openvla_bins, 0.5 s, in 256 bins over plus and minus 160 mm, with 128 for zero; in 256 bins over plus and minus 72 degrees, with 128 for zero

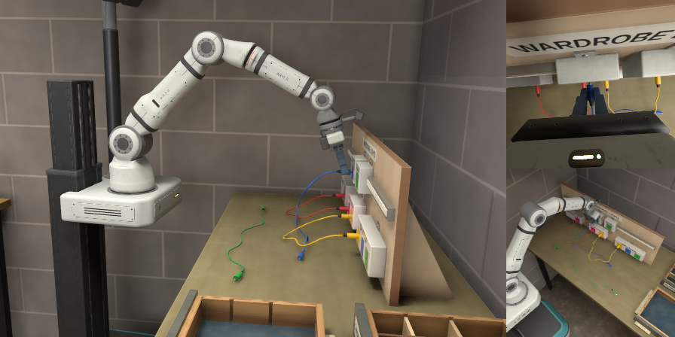R 277 2 1382, 31 94 16, -10 21 -97, 12. Base. Camera 476, 2 -98 -21

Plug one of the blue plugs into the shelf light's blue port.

139 127 127 128 129 126 1 128 128 128
